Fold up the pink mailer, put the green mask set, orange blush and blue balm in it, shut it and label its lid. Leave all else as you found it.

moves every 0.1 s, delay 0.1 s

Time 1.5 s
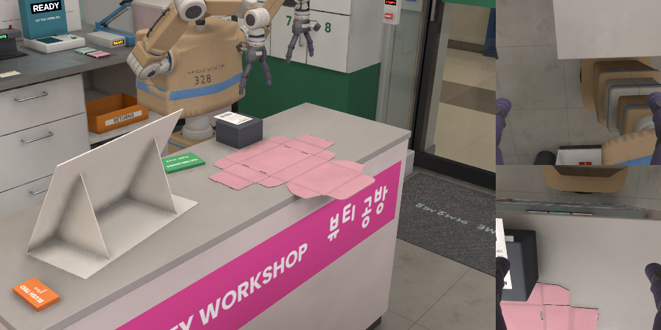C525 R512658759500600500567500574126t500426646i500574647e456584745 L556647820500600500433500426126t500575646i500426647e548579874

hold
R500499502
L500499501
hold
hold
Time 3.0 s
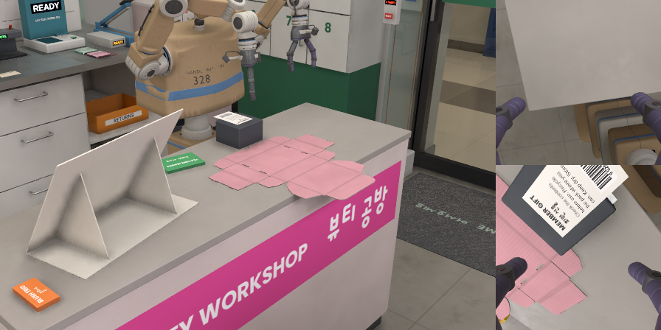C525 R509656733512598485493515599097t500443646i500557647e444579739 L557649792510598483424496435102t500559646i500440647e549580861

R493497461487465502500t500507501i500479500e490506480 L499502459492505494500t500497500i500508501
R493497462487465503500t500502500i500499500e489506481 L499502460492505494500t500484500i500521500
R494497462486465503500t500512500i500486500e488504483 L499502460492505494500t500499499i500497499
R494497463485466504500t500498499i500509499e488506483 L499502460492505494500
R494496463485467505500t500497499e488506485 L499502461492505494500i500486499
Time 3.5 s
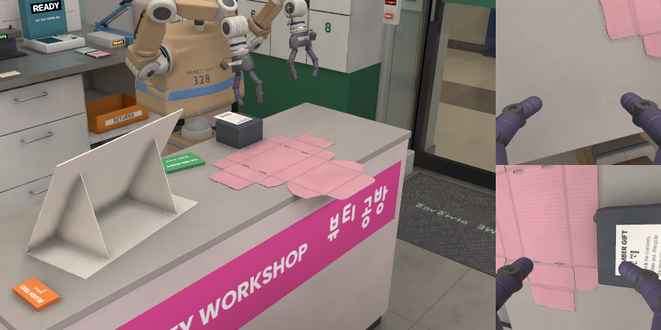C525 R506655711522594473434534567079t500450647i500545647e437581728 L557651769517594469418497443082t500552647i500453648e547582848

R494497463484468506500e488508484 L500502462492505493500
R494497463483467506500e488510481 L500502461492505493500
R494497463483468508500e488511482 L499503460492504493500
R494496462482469508500e489511483 L499502460493504493500
R494497463482470509500e488511484 L500502462493505493500
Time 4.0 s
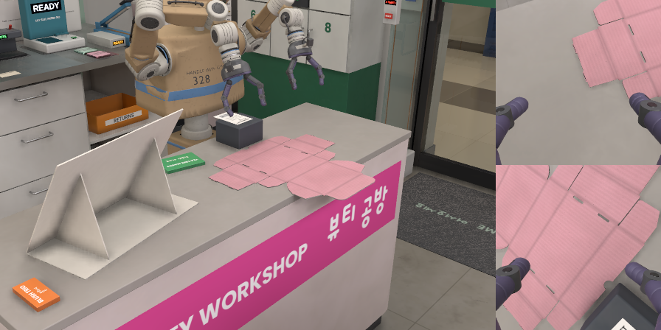C525 R504654689530587462406535506092t500445646i500554646e429586719 L557653747525586456413500450098t500557646i500443647e544586835

R494497463481469510500e488512484 L500502461492505493500
R495496463480469511500e488514484 L500503461492504493500
R495496463479471511500e488516484 L500503461493504492500
R495497467481474510500e490516485 L500502464494504493500
R496497481488484507500e494511491 L500500479495502495500
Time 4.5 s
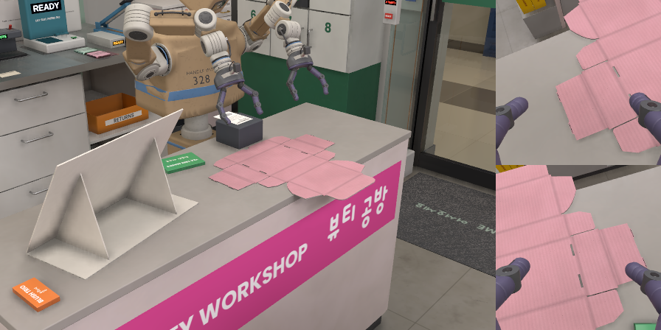C525 R501653668539578452416508446092t500445646i500554646e422593710 L557655724531577444410506458098t500557646i500443647e537593821

R499497495 L500499494497501498500
hold
L501498503
hold
hold
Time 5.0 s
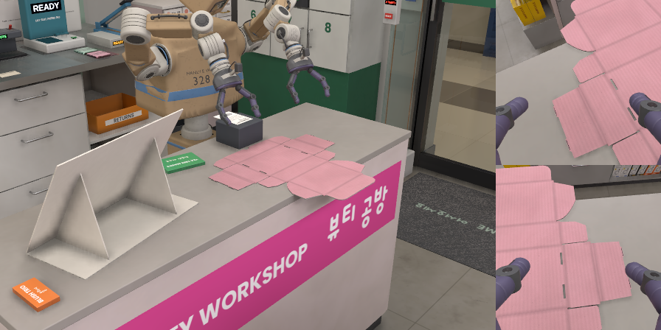C525 R501652664540577450422500438092t500445646i500554646e420595708 L558655721532574441409507459098t500557646i500443647e536596818

R499498502
L500498503
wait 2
R500498502
hold
R503504497500501498500t500516500i500488500 L506504501499500499500t500511500i500490500
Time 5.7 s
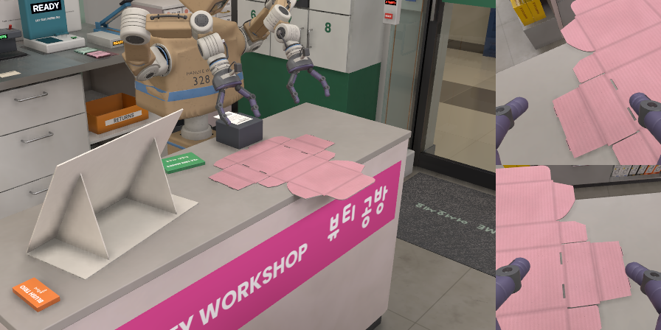C525 R501652664540577450422500438092t500445646i500554646e419595708 L558655721532574441409507459098t500557646i500443647e536596818

R509514489501504495500 L517514498497499497500t500517500i500483500
R513522482502506493500t500513500i500488500e510524485 L525521495495499496500
R514525480503506492500t500504500i500488500e510527484 L528523495494500495500t500507500
R513525480503506492500i500495500 L527522495494500495500t500502500e521523497
R513523481502506491500t500501500i500495500 L527522495494500495500e523529497
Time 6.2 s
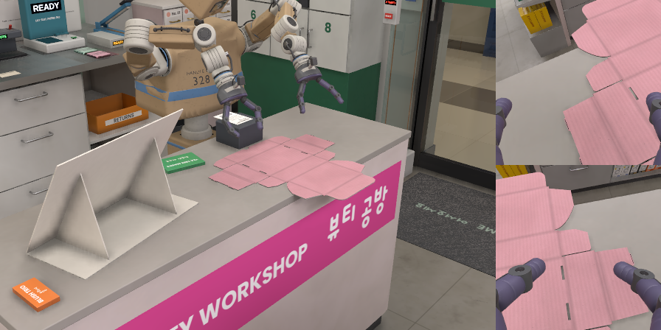C525 R506661657543575449418509444064t500460646i500541646e423603703 L567663718537569437410510458126t500574646i500426647e541601817

R514523481502507491500t500504500i500497500 L527522496494500495500e521530497
R514524481502507491500t500501500i500499500 L527523495494500495500e517529497
R514524481502506492500t500507499i500489499 L528522495494499495500e516532497
R513524481502506492500t500502500i500499500 L527522495494499495500
R510518486501505493500t500507499i500490499 L521517498495500496500
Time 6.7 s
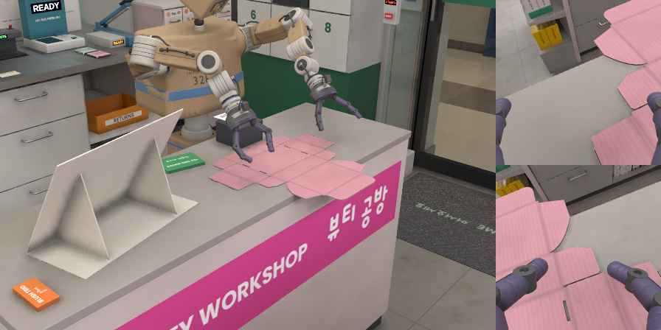C525 R514675645548570447414525456055t500463646i500535646e429614699 L582676714543558431411513456126t500575646i500426647e552616816

R504507494t500499500i500503500 L509507500
Rt500499500
R499497502500500500500
hold
hold
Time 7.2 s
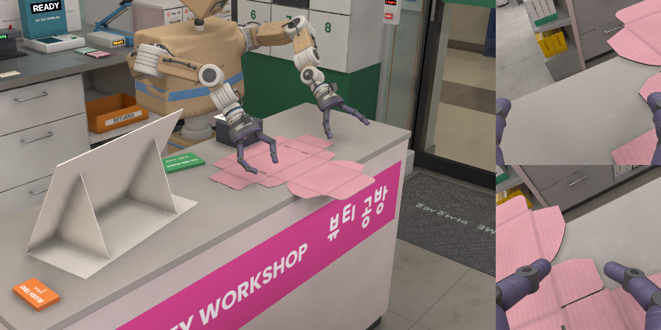C525 R516680641549568446414531460051t500465646i500533646e431619698 L588680713545554429412514455126t500575646i500426647e554621816

R500508502 L500509501
R500518502 L499518502
R499519501 L499518502
R499514502 L499515502
R499509503 L499509502
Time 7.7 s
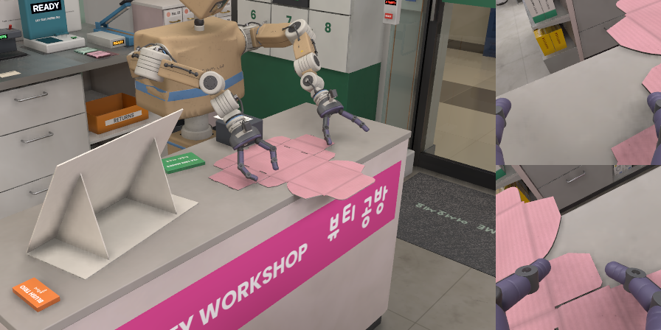C525 R517687641549568446414531460052t500465646i500534646e432622697 L588687713545554429412514455126t500575646i500426647e555625815

R500505504 L498506502e500510498
R500502506 L497502503e503510499
R501501509 L497500505e504507501
R503500511500499500500i500501501 L501499508500499501500
R507500513501498500500i500502501 L506499512501498501500
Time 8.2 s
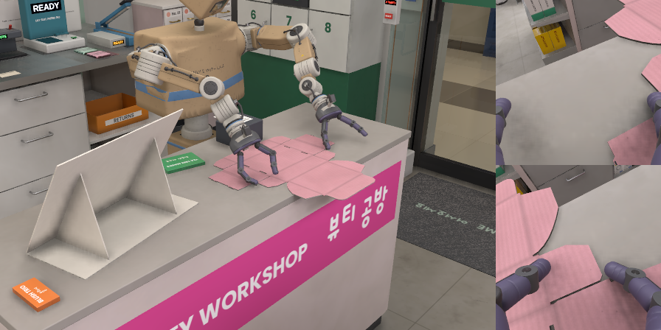C525 R517690643549568446414531460051t500465646i500533646e432624697 L587690714545554429412514455126t500575646i500426647e556628815

R513500519501496500500i500502501 L512499518502497501500
R518501524501495500500i500502501 L517499523502496501500
R520501526501494500500 L519498525502496501500
R521501527501494500500 L519498526502495501500
R520501527501495499500 L518499525502495501500
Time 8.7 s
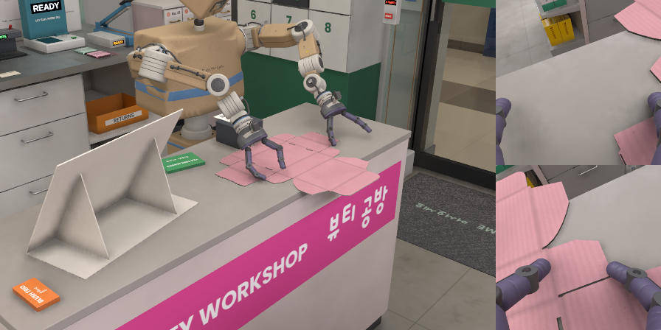C525 R524689652553568450417530454053t500465646i500535647e435623698 L594690723548557433414514450126t500575646i500426647e561625821

R520501527501494499500 L518498525502496501500
R520501526501494500500 L519498526502496501500
R520501527501494500500 L519498526502495501500
R520501527501494499500i500499500 L519498526502495501500
R520501526501495499500 L519498525502496501500
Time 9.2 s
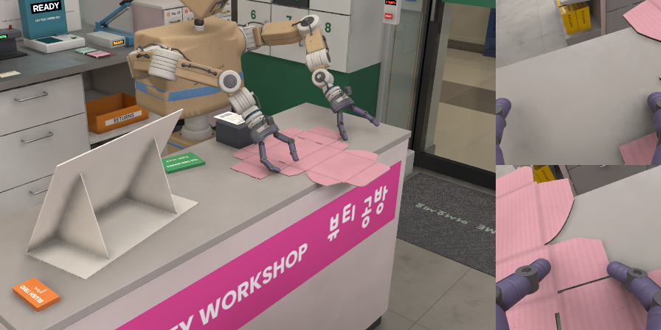C525 R535689665558568455422530446054t500465646i500536647e442623701 L604690737552560439419514444126t500575646i500426647e567622830

R520502527501494500500 L519498525502496501500
R520502527501494500500 L518499525502495501500
R520501527501494500500i500498501 L518499525502495501500
R519501526501494500500 L518499525502496502500e509505515
R519501526501494499500 L519499525502496502500e509507517
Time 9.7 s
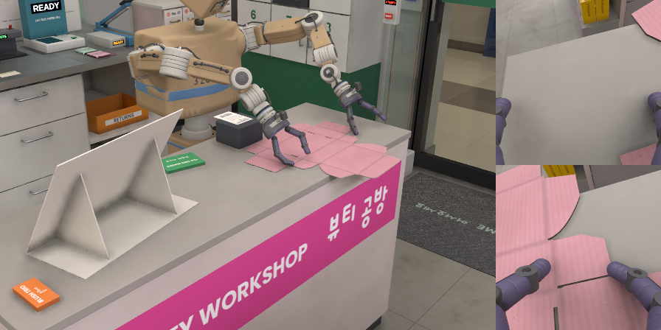C525 R546689678562568461428530438054t500465646i500535646e450623705 L615690750556563446423514437126t500575646i500426647e571621839

R520501526501495499500 L518498525502495501500
R520501526501495500500 L518498524502495501500
R519501525501494500500 L518498524502496501500t500499501
R516501522501495499500i500499500 L515498521502496501500
R512501517501496499500 L510499516
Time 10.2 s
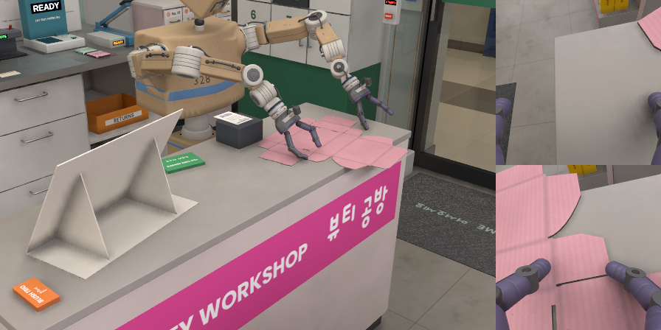C525 R557689691565568468434530431052t500465646i500534647e458624710 L625690764558566452428514432126t500575646i500426647e575621848

R506501511 L506499509501498500500t500498501
Lt500498500
hold
hold
R502501505501499500500i500501500 L492486507501499501500t500498501
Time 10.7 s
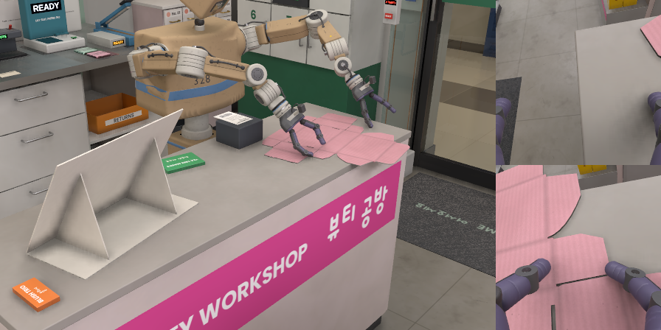C525 R560689696567568470437531429052t500465646i500534647e460624712 L629690768558568455430514430126t500575646i500426647e576621850

R505501508501498500500 L485476515502498502500
R505501510501498500500 L477480525504497504500
R504501510501498500500 L470491532506496506500t500501500
R504501510501498500500 L467496535507496507500
R504501509501498500500 L465497536507496508500e496485514
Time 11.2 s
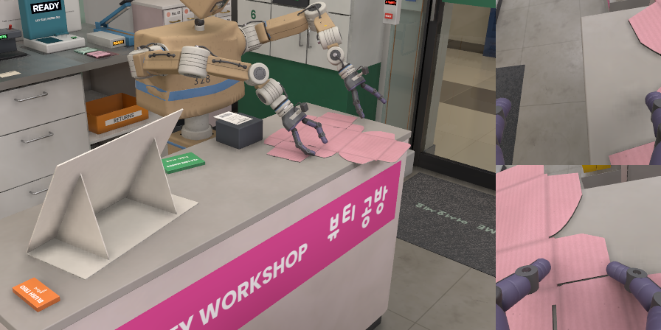C525 R562689699567568471438530427053t500465646i500535646e462624714 L619684778556573461432513428126t500573647i500426647e575614857

R503501509501498500500 L465497537507495508500
R503501510 L465497538507495508500
R503501510501499500500 L466497537507495508500
R502501510i500499500 L466498537507495507500
R501501509 L466498536507495507500e492485510
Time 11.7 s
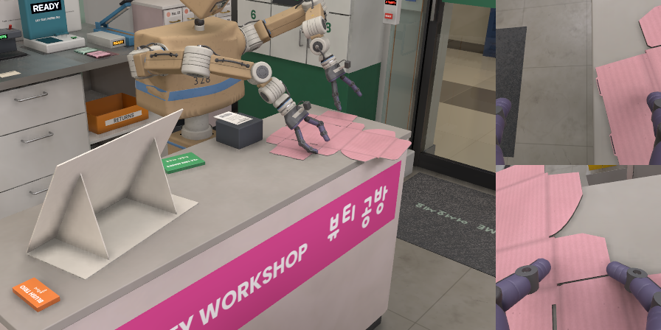C525 R565689703567569473440530426053t500465646i500535646e464625716 L601683798548584474436513424126t500575646i500426647e573607866

R501501509501499500500i500499501 L467499534507495507500e490481509
R500501509502499501500i500499501 L476510525505496506500e496493503
R500501510 L489520514503498504500
R500501513502499501500 L505516509
R499501518502499502500 L517506508501501500500
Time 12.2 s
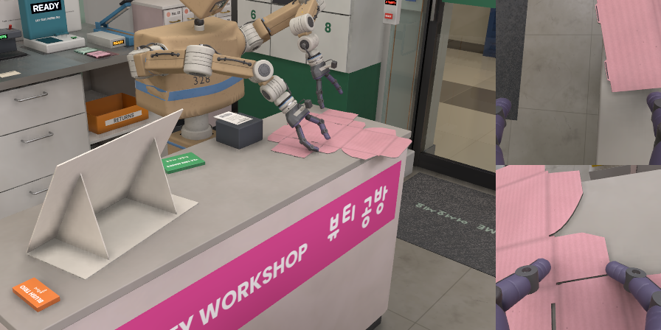C525 R566689707567570474440530426052t500465646i500534647e466624718 L588688813541590485440514421126t500575646i500426647e571604871

R495501524502498503500 L525500509500502499500
R492501528503497503500e504494506 L528499512499502498500t500499500
R489501528503497504500 L528499511499502498500
R486501528503498504500 L525499507499502498500
R484501527503498504500i500501500 L521499506499502498500
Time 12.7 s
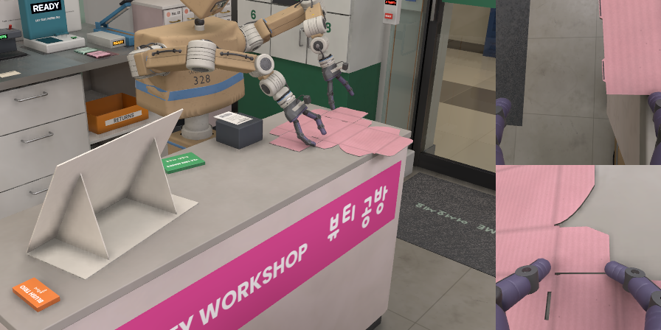C525 R563690719564573478442529424051t500465646i500533647e467621720 L602690819541590483438513423126t500575646i500426647e573610881

R483501526504497505500 L518499505499502498500
R482501526504497505500 L515499504499502498500t500499500
R482501525504497505500i500501500 L513498503499502498500
R482501524503498505500 L512498501499502498500
R481501525503498505500 L512499501499502498500e503510502
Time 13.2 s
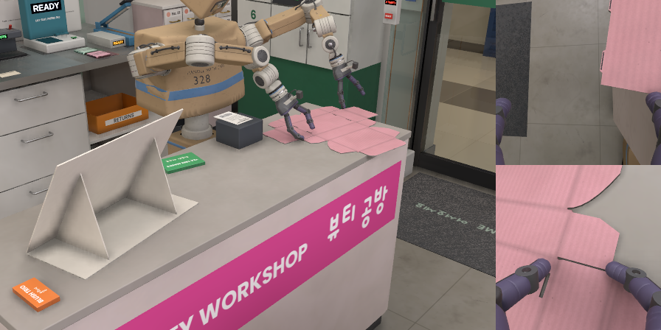C525 R555690732559579485443528423052t500465646i500534646e466617721 L612690821542588479435513425126t500574646i500426647e573614887

R481501525503497505500i500502501 L511498501499502498500t500501500
R481501524504497505500 L510498500499502498500
R481501524504498505500 L509498499499502498500
R481501525503498505500i500502501 L508499498499502498500t500502500
R481501525503497505500i500503501 L507499497499502498500e503508498
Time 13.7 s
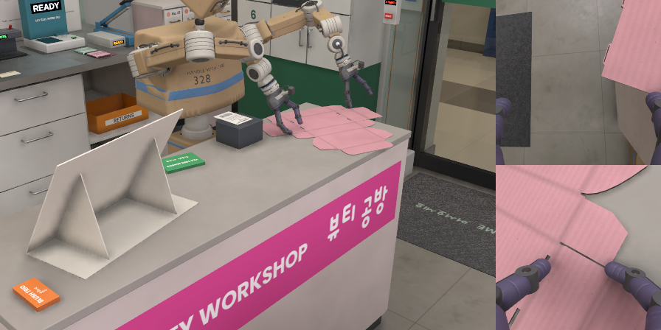C525 R546690745553584490444526422051t500465646i500533646e466614722 L619690821543587476432513428126t500574646i500426647e574617889

R481501525503497505500 L506499496499502498500e503508498
R482501526504497505500 L505499496499502498500t500501499e502505498
R482502526504498505500 L504499496499502499500t500501499e502504497
R483502526503498505500i500502501 L503499495499502499500e502503496
R483502526503497505500 L502498495499502498500
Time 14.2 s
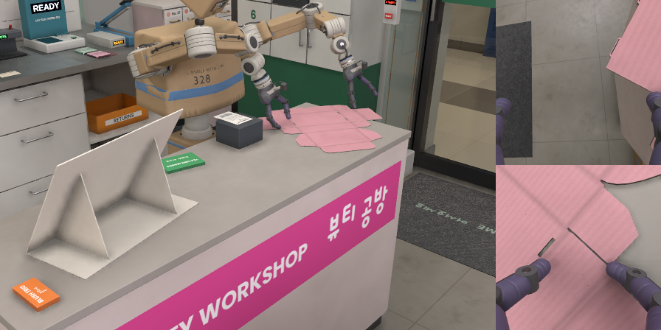C525 R537690758546589496446525420053t500465646i500534646e467611725 L623690819544585472430513430126t500574646i500426647e575620889

R484502524503498504500 L501498495499502498500
R486502521503498504500 L499498495t500502499
R489502518503498503500 L499498496500501499500
R492502513503499502500
R494502508 L499498499500501500500
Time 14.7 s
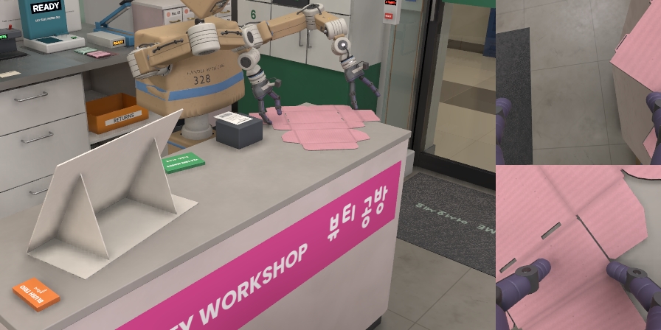C525 R530690769540592501447523418053t500465646i500535646e469610729 L624690817545584470428514432126t500574646i500426647e575621888

R496502504501500501500
L498498500
hold
hold
hold
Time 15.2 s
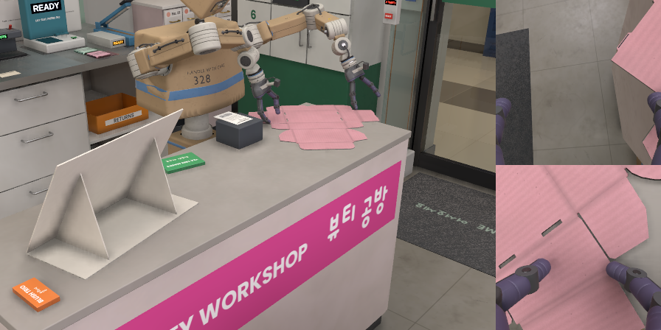C525 R529690771538592501447523418053t500465646i500535646e469610730 L624690816544584469427514433126t500575645i500426647e575621888

L498498499t500500501
L497498499t500499501
Ri500501501
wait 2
R496500498t500489500i500514501 L500496503
R495495495t500477500i500529499 L501492506t500500499
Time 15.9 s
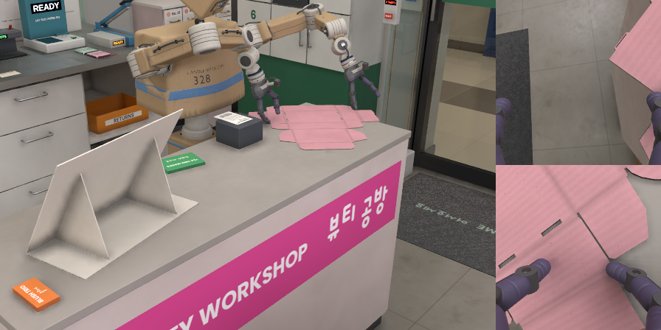C525 R529690771538592501447523418053t500465646i500534646e469610730 L623690816544584469427514433126t500575646i500426647e575621888

R496479495t500467500i500547496 L498476503
R497462498t500473501i500550491 L493462495
R498453499i500522497 L480467481501499502500
R498456497t500493500i500500501 L469481469502498504500
R499467491499501500500t500495499i500487505 L469491469502498504500
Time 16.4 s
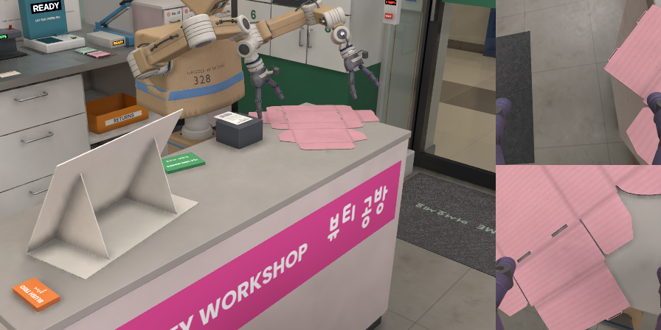C525 R528676769539592502447524419126t500429647i500587641e464602730 L620678814544585470428513432126t500574646i500426647e574615886

R499479485498501501500t500497499e491486503 L475496475501499504500e498487473
R499485484498501501500e490486504 L479496480501500503500t500500501
R499486482498502500500e490486504 L479495480501499503500
R499492479497503501500 L478496479501499503500
R499497476496502501500 L479497479501499503500e494489476
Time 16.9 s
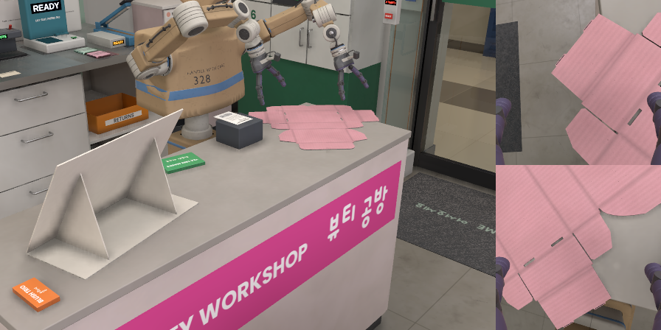C525 R528664760537593498445520419126t500425646i500574647e457593731 L606675799538588473429510431126t500575646i500426647e573607869

R499500475496502501500 L479497480501499503500e492488477
R499500475497503501500 L479496480501500503500e493491477
R499500475497503501500 L479496480500500503500
R499500474496502501500 L479496479500499503500
R499501475496502500500 L479496479501499502500
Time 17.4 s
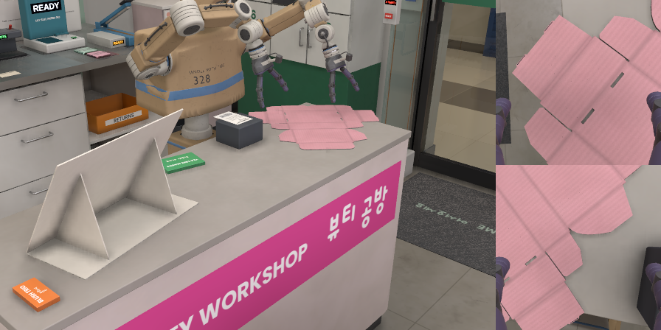C525 R528664748535593491441515421126t500425646i500574646e456593729 L596674789534591475429507430126t500575646i500426647e569602859

R499500475496503500500 L478497479501499503500e487491475
R498500475496503501500 L479497480501499503500e486491477
R499500475496502501500 L480495481501499502500
R499500475496502501500 L479496480501500502500
R499500475497503501500 L479497480501500503500
